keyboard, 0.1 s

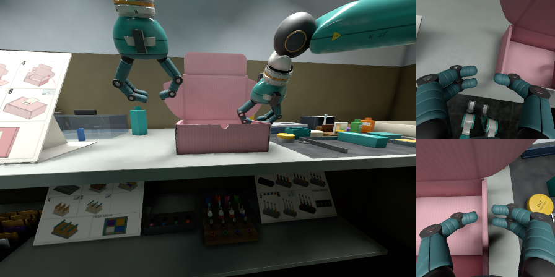R 151 44 451, -7 78 62, 99 0 12, 22, tips 0 -21 129, 12 17 130, -12 17 130. L -126 -23 336, -6 87 49, 97 -7 25, 26, tips 0 22 129, 12 -21 130, -12 -21 131. Base. Head 0 12. Camera 112, 0 20 98, 100 0 0

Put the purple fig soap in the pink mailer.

R> d4 r15 s21 k2 e3 j1 z8 index 0 1 1 L> a13 r10 s20 k2 q2 l1 x1
